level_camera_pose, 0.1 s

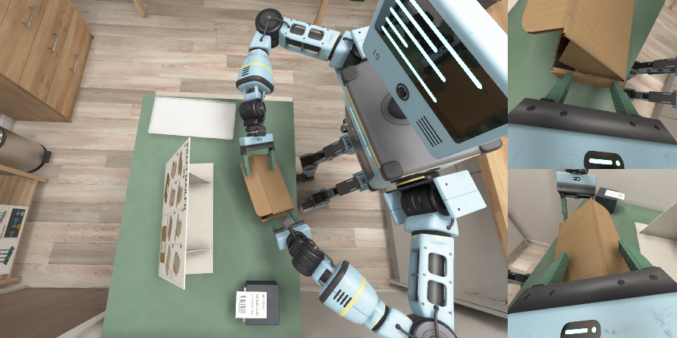R 65 786 229, 16 41 -90, -90 -31 -30, 92. L 147 849 63, -20 78 59, 95 0 32, 70. Base. Camera 1770, 5 96 28, 100 -5 0
R516696307516541410410469470092 L537712266480578559595500532070 B500500500

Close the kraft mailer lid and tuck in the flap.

R516699307521543412407481469082 L537715266481579558595499532070
